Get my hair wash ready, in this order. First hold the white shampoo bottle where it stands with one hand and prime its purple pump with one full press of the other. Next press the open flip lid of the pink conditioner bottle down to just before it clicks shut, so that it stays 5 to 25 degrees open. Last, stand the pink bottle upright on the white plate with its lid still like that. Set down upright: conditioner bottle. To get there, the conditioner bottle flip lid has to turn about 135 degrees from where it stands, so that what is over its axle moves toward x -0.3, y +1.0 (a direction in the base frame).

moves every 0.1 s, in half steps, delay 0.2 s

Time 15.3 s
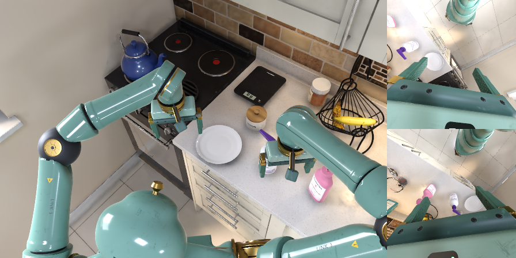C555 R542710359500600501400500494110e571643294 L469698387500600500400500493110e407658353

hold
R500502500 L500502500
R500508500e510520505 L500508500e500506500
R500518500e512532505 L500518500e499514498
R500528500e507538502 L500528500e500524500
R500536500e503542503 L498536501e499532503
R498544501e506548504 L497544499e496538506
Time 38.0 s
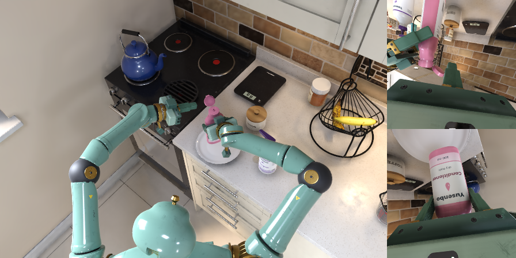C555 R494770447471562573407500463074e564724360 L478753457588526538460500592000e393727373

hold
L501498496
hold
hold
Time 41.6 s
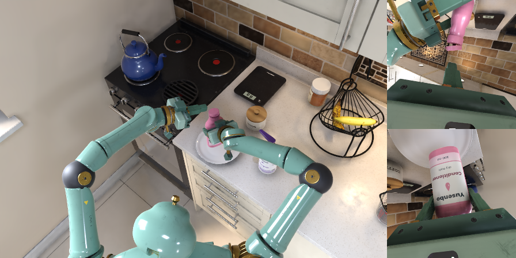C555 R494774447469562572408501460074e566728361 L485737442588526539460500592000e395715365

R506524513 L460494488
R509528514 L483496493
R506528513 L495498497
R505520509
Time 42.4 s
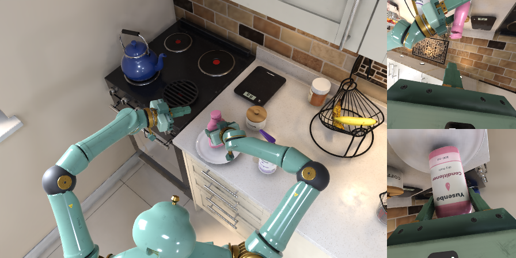C555 R496783452469562572408501460074e566732365 L473736439588526539460500592000e383712360

R499498498
hold
R499502498
R499504498
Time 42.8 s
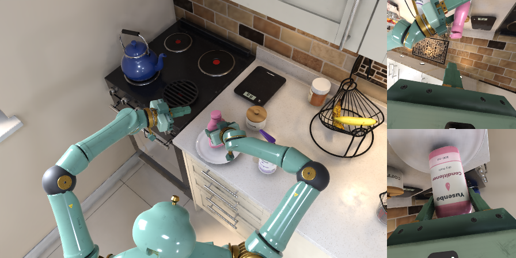C555 R496783452469562572408501461074e566732365 L473736439588526539460500592000e383712360

R499506496
R499506498
R501506497
R501506497
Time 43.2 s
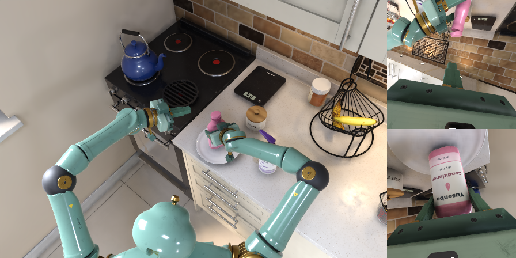C555 R496785452469562572408501460074e566733365 L473736439588526539460500592000e383712360

R499508498
R499508498
R499506496
R499498498
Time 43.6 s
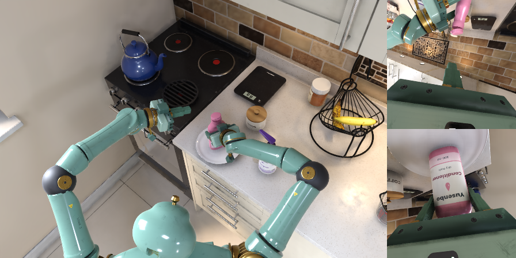C555 R496787452469562573408501461074e566734366 L473736439588526539460500592000e383712360

hold
R499498498
hold
hold
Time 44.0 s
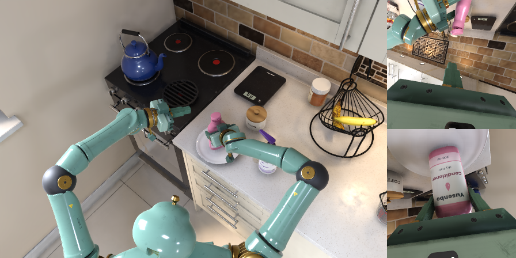C555 R496787452469562572408501461074e565734366 L473736439588526539460500592000e383712360

hold
R499498498500500500533
hold
hold
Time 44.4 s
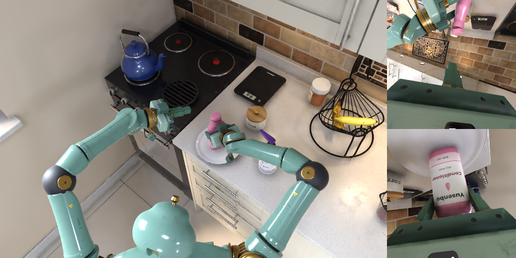C555 R496787452469562572408501461077e566734366 L473736439588526539460500592000e383712360

hold
R503496495
R506488486
R512476471
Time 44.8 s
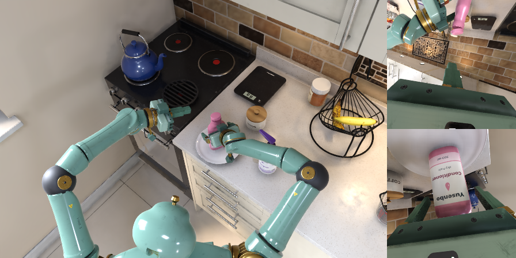C555 R496787452469562572408501460107e566734366 L473736439588526539460500592000e383712360

R519460454
R525446441500500500503
R527434434
R528430436e539492437
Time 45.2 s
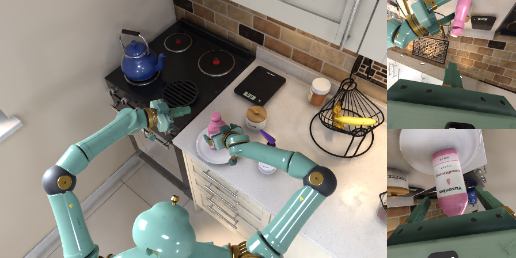C555 R499780444469561573408501460107e569732360 L473736439589526538460500592000e383712360

R524432444
R518446458
R512462473
R506478486
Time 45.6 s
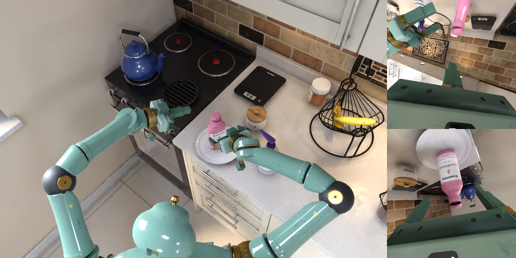C555 R505766432469561573408500461110e577729347 L473736439589526539460500592000e383712360

R502490493
hold
hold
L499498498500500500540
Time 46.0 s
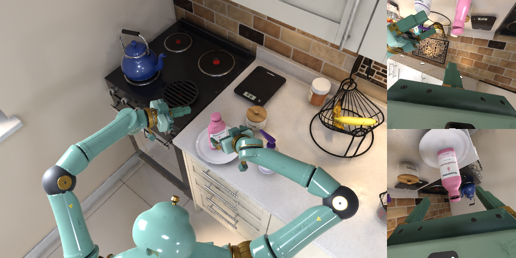C555 R506762429469562572408500460110e579729343 L473736439588526539460500592000e383712360

L499498498500500500540
L499500498500500500540
L499500498500500500540
L500498500500500500540
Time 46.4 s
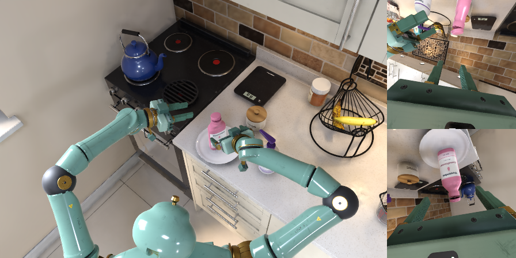C555 R506762429469562572408500461110e579729343 L473736439588526539460500592054e383712360

L500498500500500500530
hold
hold
hold
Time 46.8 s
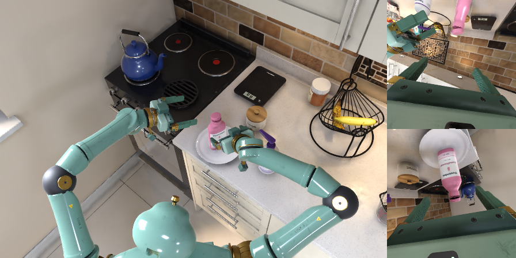C555 R506762429469562572408500461110e579729343 L473736439588526538460500592110e383712360

hold
hold
hold
hold
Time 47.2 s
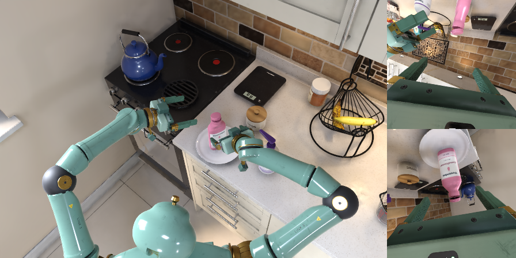C555 R506762429469562572408500461110e579729343 L473736439588526538460500592110e383712360

hold
hold
hold
hold
